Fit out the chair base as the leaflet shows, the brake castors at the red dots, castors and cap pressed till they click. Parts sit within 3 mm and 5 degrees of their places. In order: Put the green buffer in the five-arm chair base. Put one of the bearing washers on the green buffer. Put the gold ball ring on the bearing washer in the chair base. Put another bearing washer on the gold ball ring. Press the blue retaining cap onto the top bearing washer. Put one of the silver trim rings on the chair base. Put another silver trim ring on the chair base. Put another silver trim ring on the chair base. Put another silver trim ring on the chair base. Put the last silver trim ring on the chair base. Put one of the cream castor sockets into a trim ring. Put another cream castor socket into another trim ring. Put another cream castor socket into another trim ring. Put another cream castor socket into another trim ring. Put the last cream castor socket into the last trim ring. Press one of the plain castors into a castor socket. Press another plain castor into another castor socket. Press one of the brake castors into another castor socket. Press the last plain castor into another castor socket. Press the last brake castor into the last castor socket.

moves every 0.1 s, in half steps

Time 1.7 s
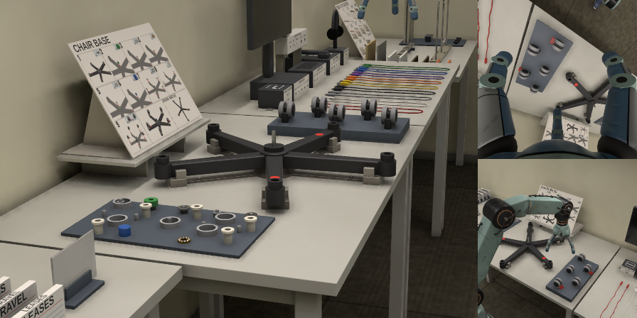C516 R604555794500600501465500406142t500418647i571541647m429541647e673475743

hold
B501501500
B503503500
B506507500
B509511500
B512514500
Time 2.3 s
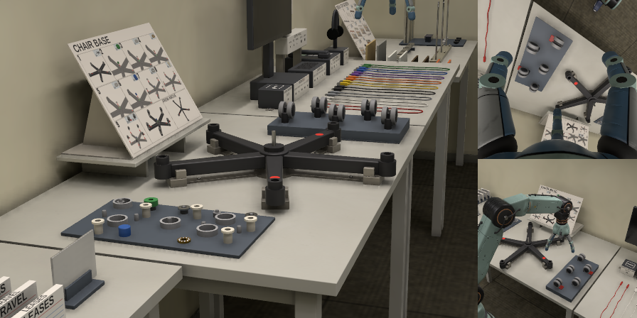C516 R602555793500600500465500406142t500418647i571541647m429541647e670475741

B514517500
B517520500
B520523500
B522526500
B524529500
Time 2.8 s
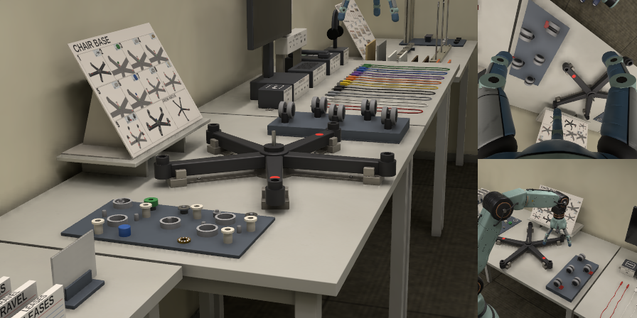C516 R588555786500600500465500406142t500418647i571541647m429541647e657475734

B526530500
B528532500
B529534500
B530536500
B531537499
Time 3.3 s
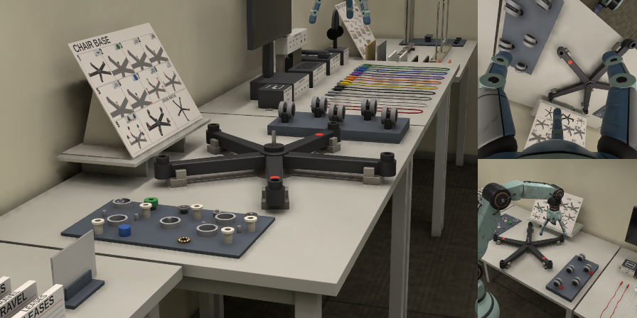C516 R570555775500600500465500406142t500418647i571541647m429541647e636475723

B533539499
B534540500
B534540500
B533539500
B533538500
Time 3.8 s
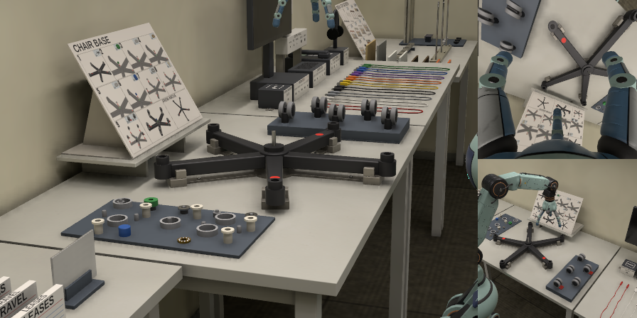C516 R543555760500600501465501406142t500418647i571541647m429541647e612475709

B533539500
B532538500
B531537500
B530535500
B528533500
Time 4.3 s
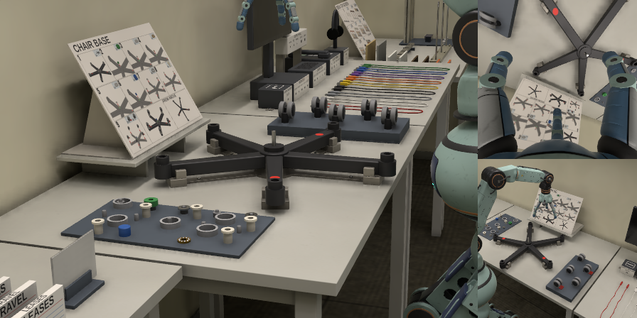C516 R521555747500600501465500406142t500418647i571541647m429541647e589475696

B526531500
B525529500
B522526500
B520523500
B518521500
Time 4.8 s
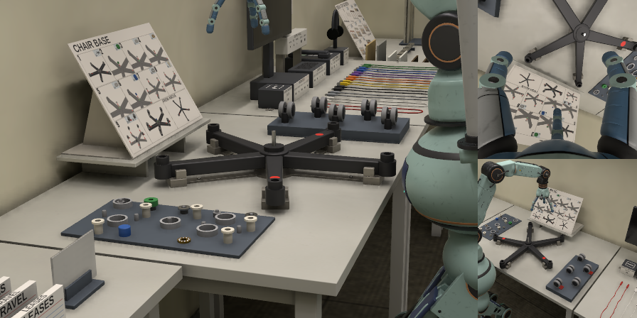C516 R505555738500600501465501406142t500418647i571541647m429541647e572475686

B515518500
B512515500
B510511500
B507507499
B503504499
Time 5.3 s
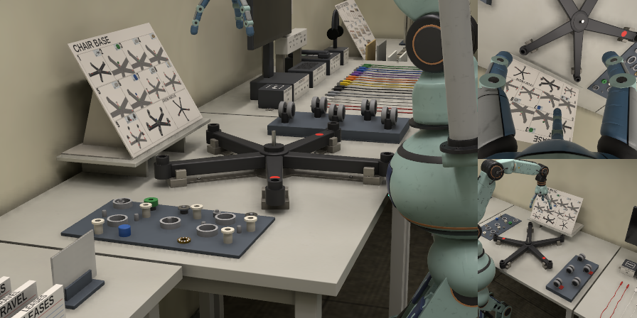C516 R495555733500600501465501406142t500418647i571541647m429541647e563475682

hold
hold
hold
hold
hold
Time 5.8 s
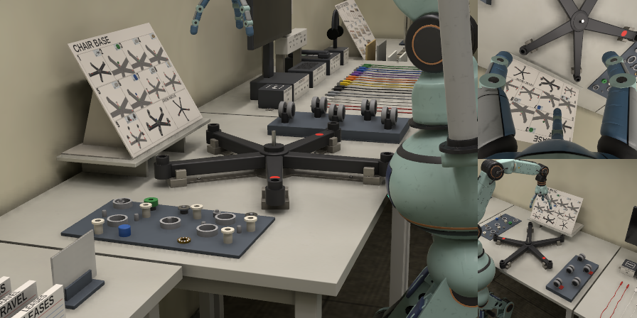C516 R495555733500600501465500406142t500418647i571541647m429541647e563475681

hold
hold
R496506493t500504500i496498500m504498500
R493512484t500512500i490494500m510494500
R489520474i490494500m510494500
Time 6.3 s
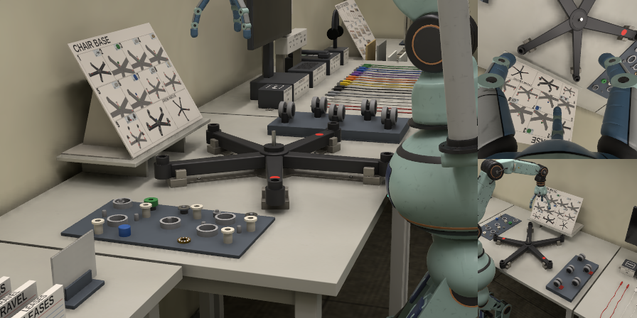C516 R494557731500600501465500406132t500426647i564537647m436537647e563475681

R483524469t500510499i491495499m509495499
R479532459t500507500i491495500m509495500
R476536453t500506500i490495500m510495500
R475538449t500505500i490494500m510494500
R475538449t500506500i490494500m510494500
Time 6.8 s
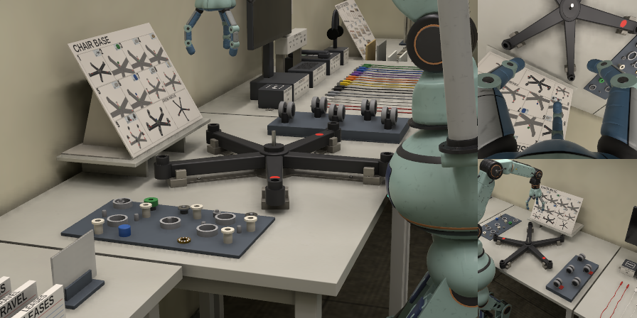C516 R488566719500600501465501406103t500437647i550529647m450529647e560476678

R475540449t500507500i490494500m510494500
R475540449t500508500i490494500m510494500
R475540449t500508500i490494500m510494500
R474540447t500509500i490494500m510494500
R474540447500502500500t500509500i490494500m510494500
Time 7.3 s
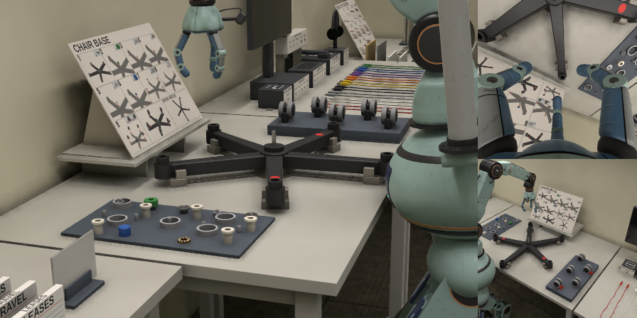C516 R481577705500600501465501406073t500449647i536521647m464521647e555478674

R475540449t500509500i489494500m511494500
R475538449t500512500i489494500m511494500
R475538449t500512500i495497500m505497500
R474540447t500512500i495497500m505497500
R474540450t500512500
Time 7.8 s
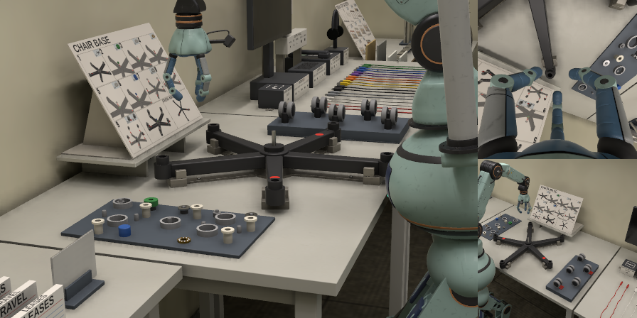C516 R474588691500600501464501407045t500466647i525514647m475514647e548482671

R475540449t500507498i489493496m511493496
R475540449t500504500i499499500m501499500
R475540449t500508497i490494496m510494496
R474540447t500502501i504503502m496503502
R475538449
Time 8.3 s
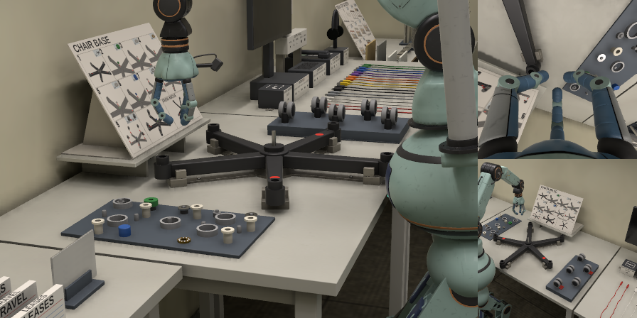C516 R467599676500600501464501407029t500475646i519511645m481511645e540488666

R475540449i506504502m494504502
R475540449
R474540447
R474540447
R475542449499502501500
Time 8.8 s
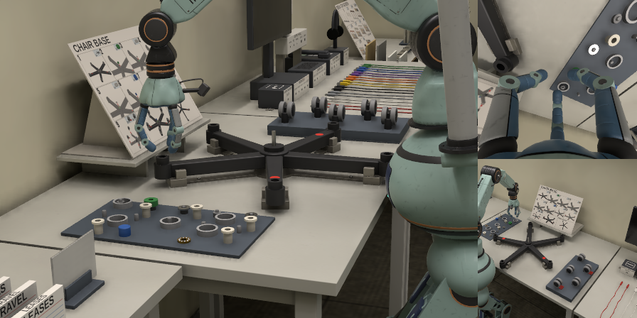C516 R460610662500600501464501407038t500473647i523514647m477514647e532496660

R475542452
R475542452
R478544455
R481544457
R483542466
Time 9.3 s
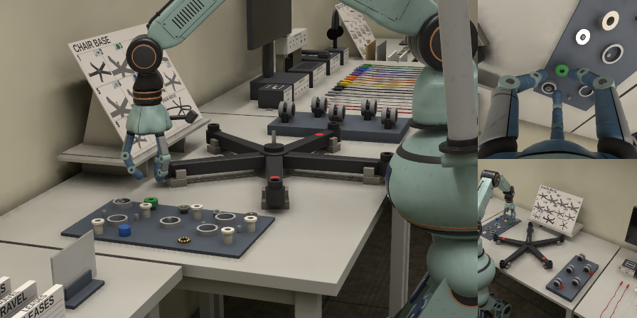C516 R454622650500600500463500407038t500473647i523514647m477514647e525506654

R487538476500500500500
R493530487
R496522493
R499512496
hold
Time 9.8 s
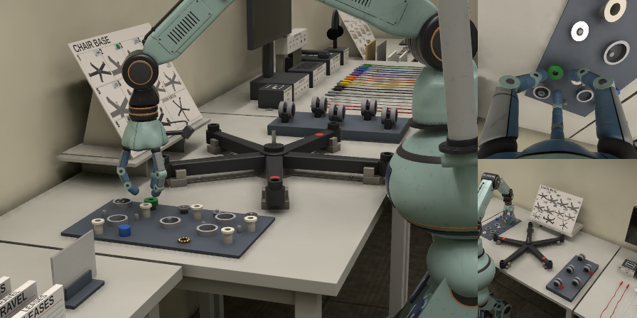C516 R452628647500600500463500407038t500473647i523514647m477514647e521512652

hold
hold
R504512504
R507524510
R504528507
R501524501t500505500i496497500m504497500
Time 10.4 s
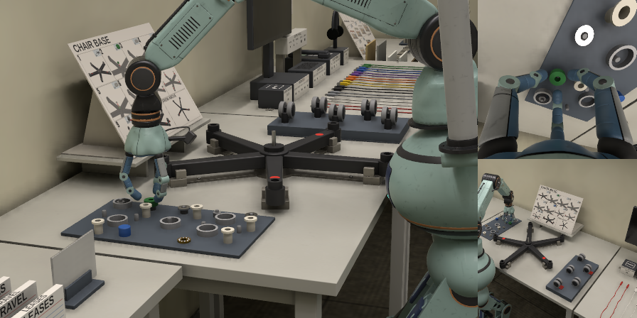C516 R453632648500600500463500407038t500473647i523514647m477514647e520514653

R500516500
Rt500505500i496497500m504497500
Rt500505500i495497500m505497500
Rt500505500i495498500m505498500
Rt500503500i498499500m502499500
Rt500504498i495497497m505497497
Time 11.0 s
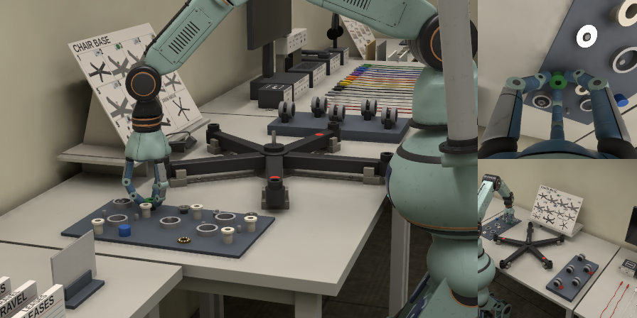C516 R453634648500600500463500407026t500480647i518511648m482511648e520515653

R500498500t500507496i490494494m510494494
R503484503t500510495i487492493m513492493
R510468510i487493494
R528460529i488494494m512493494
R551460548
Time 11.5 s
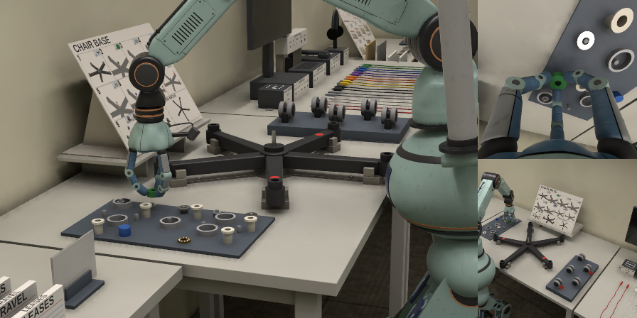C516 R456628651500600500463500407023t500481646i517510646m482510646e523509654

R563464564
R572468573
R576474574
R574476573
R573476574
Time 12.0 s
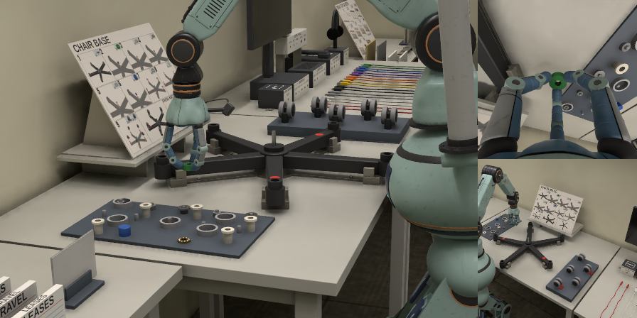C516 R475620670499600500463500407023t500481646i517510646m482510646e535494664

R574474576
R574476576
R573476574
R573476574501498499500
R574476573
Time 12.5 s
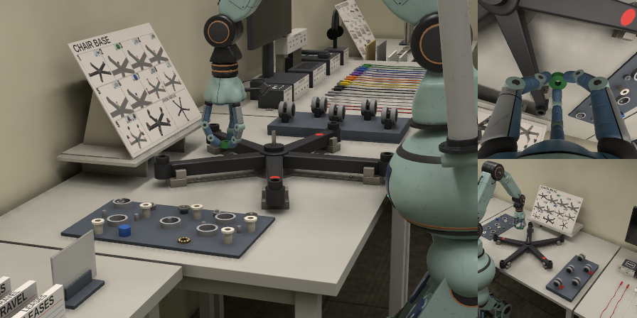C516 R493614689499600500464500407023t500481646i517510646m482509646e548483673

R576476574
R573478574
R570480571
R565484566
R551492551
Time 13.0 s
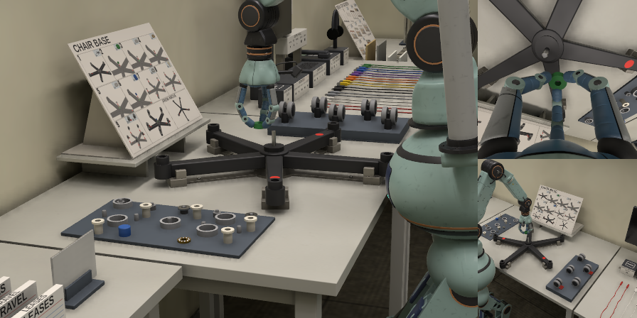C516 R515608710499600500464500407023t500481646i517510646m482509646e560476680

R532500533
R515502516
hold
hold
hold
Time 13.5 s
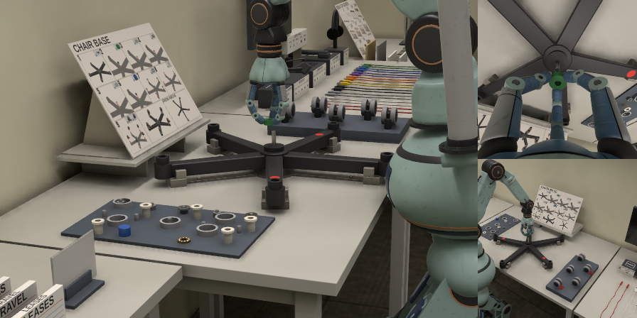C516 R519608715500600501464501407023t500481646i517510646m482509646e562476681

R507512501501500499500
R514522503503500500500m513494494
R513518504
R506508503
R503508500
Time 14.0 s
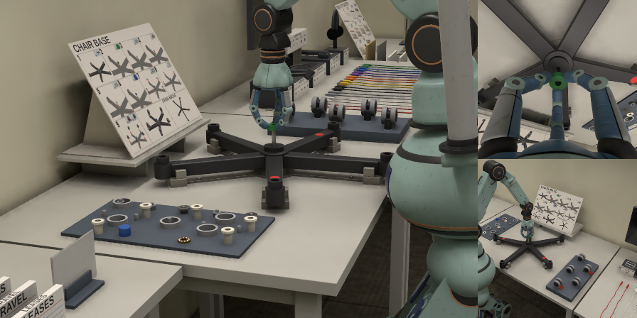C516 R521611715500600502464502407023t500481646i517510646m482510646e561477683

R500510500
R500516500
R500522500
R500526500
R500526500
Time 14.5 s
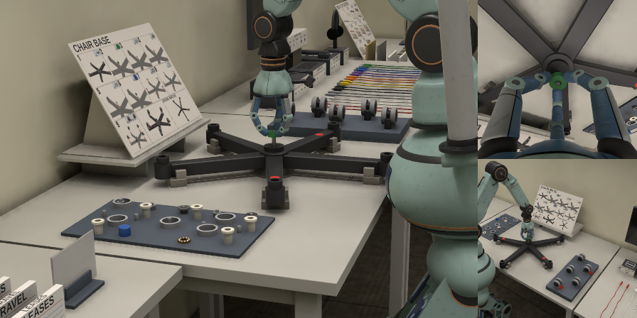C516 R522616715500600502464502407023t500481646i517510646m482510646e558479685

R500526500
R500524500t500507497i491495496m509495496
R500516500t500502499i497498499m503498499
R500508500t500499500i501501500m499501500
Rt500497500i503502500m497502500
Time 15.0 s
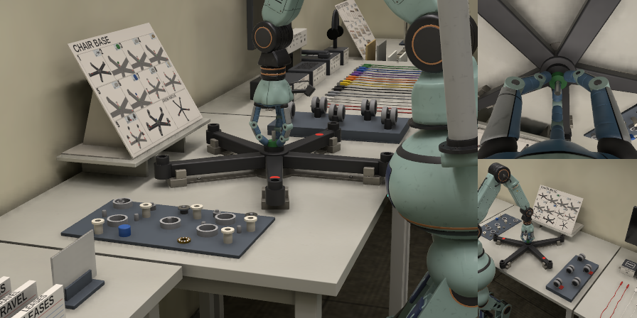C516 R522621715500600502464502407025t500480646i518510646m482510647e555482687

Rt500495500i504503500m496503500
Rt500494500i505503500m495503500
Ri503502500m497502500
R500498500t500498500
R500488500
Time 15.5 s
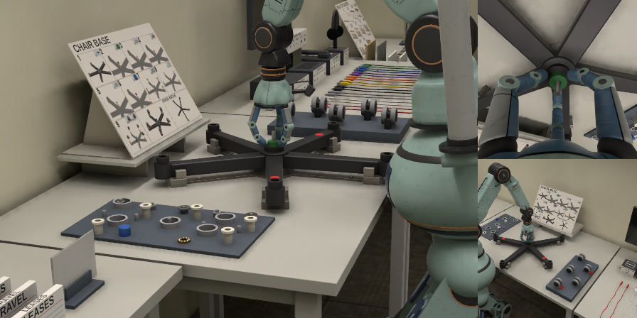C516 R522621715500600502464502407037t500474647i523513646m477513647e555482687

R500478500
R500466500
R500460500
R501464501
R501474501
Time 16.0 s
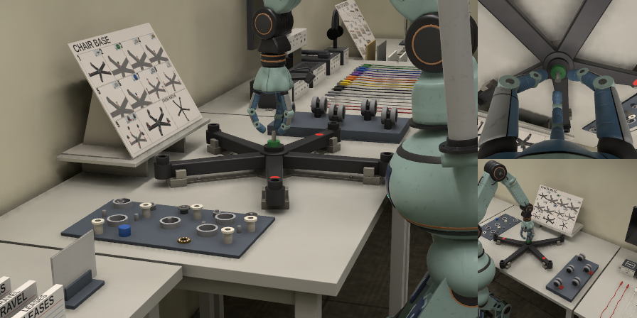C516 R522612715500600502464502407037t500474646i523513646m477513647e560478683

R500488500
hold
hold
hold
Rt500497501i502501501m498501501
Rt500484504i514508504m486508504
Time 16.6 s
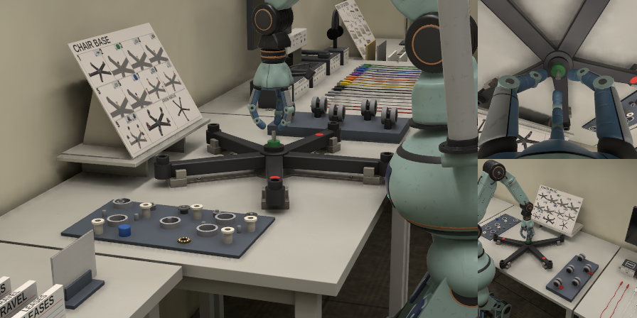C516 R522611715500600502464502407039t500472647i524514647m476514647e561477683

Rt500464505i531518505m469518505
Rt500455500i542524500m460523500
Rt500461496i536521496m464521496
Rt500477495
Rt500489497
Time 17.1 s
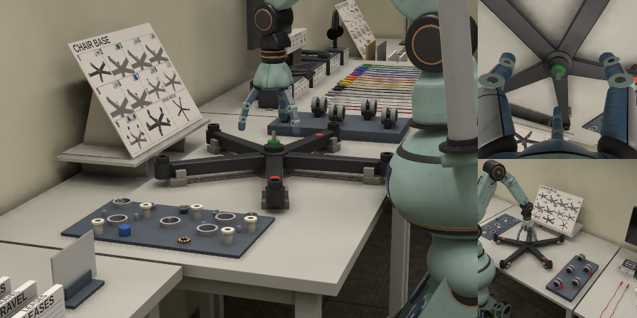C516 R522611715500600502464502407142t500420647i569540647m431540648e561477683

hold
hold
hold
hold
R500490500t500513500i490494500m510494500
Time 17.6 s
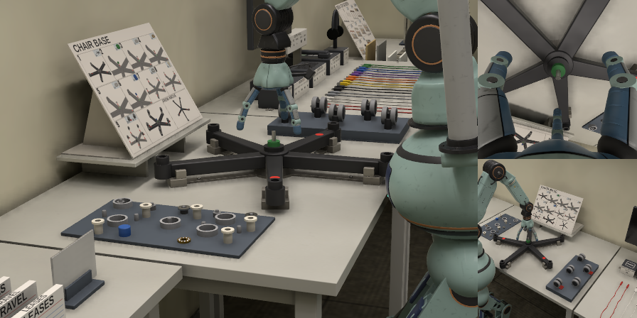C516 R522611715500600502464502407142t500418646i571541647m429541647e561477683

R500480500500502500500
R500472500500506500500t500512500i490495500m509495500
R500468500500506500500t500507499i491495499m508495499
R497470497500506500500t500506500i491495500m509495500
R494476491500506500500t500505500i490494500m509495500
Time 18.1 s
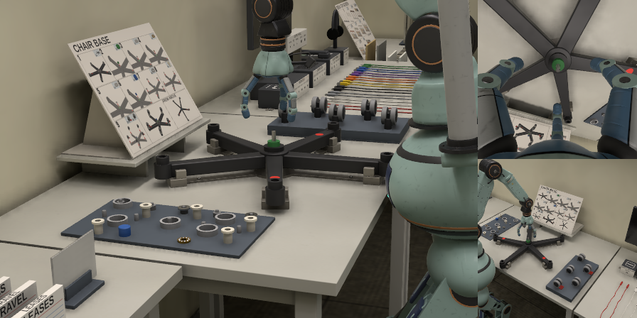C516 R521603715500600502460502409111t500435646i554531647m445532647e565474679

R486486480500506500500t500506500i490494500m510494500
R479496470500506500500t500507500i490494500m510495500
R472504460499508499500t500508500i490494500m510494500
R469510455499510499500t500508500i490494498m510494499
R466514452500512500500t500508500i490494494m510494495
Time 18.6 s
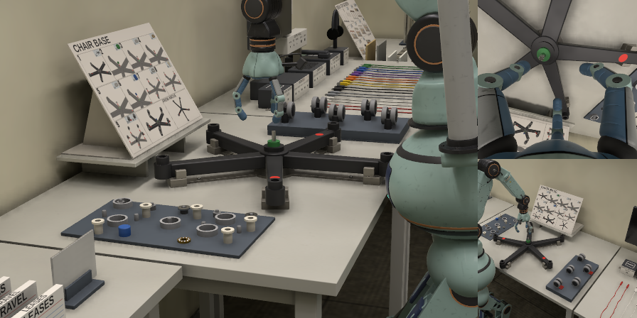C516 R516603706501600502454502411085t500445647i541524646m458524647e563473676

R465516450499512501500t500508500i490494490m510494491
R465518447499512501500t500508500i489494488m512493487
R466520449499510501500t500512494i490494491m510494490
R465522450499510501500t500512491i491495495m510494494
R465520450499512501500t500512488i497498498m503498498
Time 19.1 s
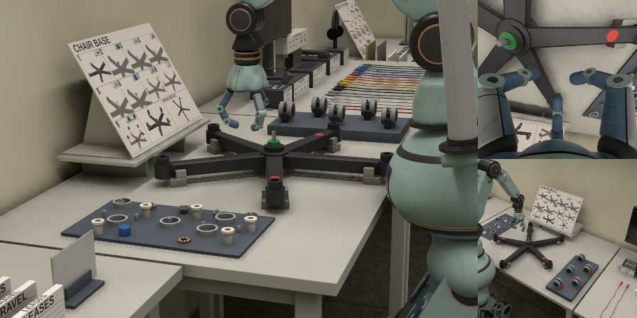C516 R505609691500600502444501417047t500462640i524514633m476514633e556477672

R465520450500512500500t500512491i496498500m504498500
R465520450500512500500i498499500m502499500
R466520449499512501500t500507498
R466520449499510501500t500499502i498499499m502499499
R468520450499510501500t500497502i495497497m505497497
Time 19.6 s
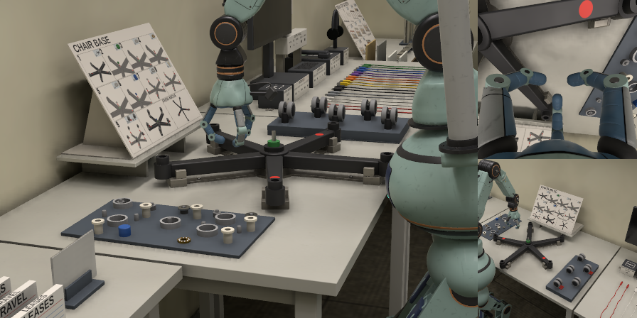C516 R496614678500600501435501424036t500472634i521512632m478512633e548481668

R465520450499512501500t500499499i499500500m501500500
R465520450499512501500t500504498i501501501
R465520450499512501500m498501501
R465520450500512500500
R465522450500510500500i501500500
